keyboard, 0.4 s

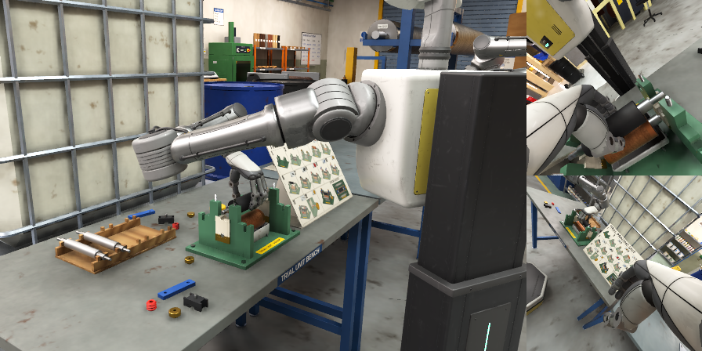R 630 189 1502, 0 100 0, -98 0 18, 34, tips 14 26 134, 25 76 136, 7 76 136, -11 76 131. L -43 414 1227, 1 100 1, -84 0 55, 35, tips 14 -25 134, 25 -76 136, 6 -77 135, -11 -78 131. Base. Camera 539, 1 26 97, 100 -2 0

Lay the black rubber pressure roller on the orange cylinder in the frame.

R> x1 L> a1 f8 w1 x15
